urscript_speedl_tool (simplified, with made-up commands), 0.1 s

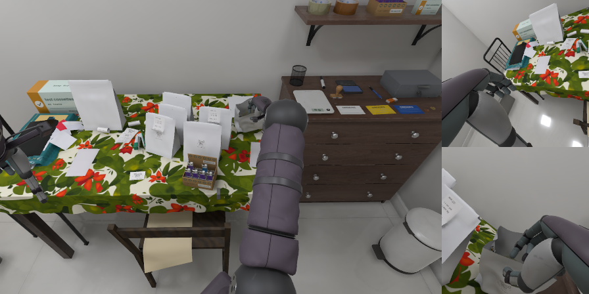R 142 681 917, -24 86 45, -24 -50 83, 6, tips 15 25 139, 15 58 140, 7 35 78, -9 33 69, -22 32 61. L -437 447 344, 0 100 0, 72 0 -70, 114, tips 15 24 137, 21 -109 141, 4 -109 141, -13 -110 136, -28 -111 118. Camera 837, 0 70 72, 100 0 0

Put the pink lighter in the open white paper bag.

right: speedl(in_tool([0.002, -0.001, 0.003, 0.00, 0.00, 0.00]), a=5)
right: rq_move(233)
right: set_thumb([-0.001, -0.046, 0.010])
right: set_index([-0.001, 0.049, 0.017])
right: set_middle([-0.001, -0.001, 0.025])
right: set_ring([0.000, 0.000, 0.024])
right: set_little([0.004, -0.003, 0.028])
left: speedl(in_tool([0.000, 0.000, 0.000, 0.00, 0.00, 0.00]), a=5)
left: rq_move(0)
left: set_thumb([0.000, 0.000, 0.000])
left: set_index([0.000, 0.000, 0.000])
left: set_middle([0.000, 0.000, 0.000])
left: set_ring([0.000, 0.000, 0.000])
left: set_little([0.000, 0.000, 0.000])
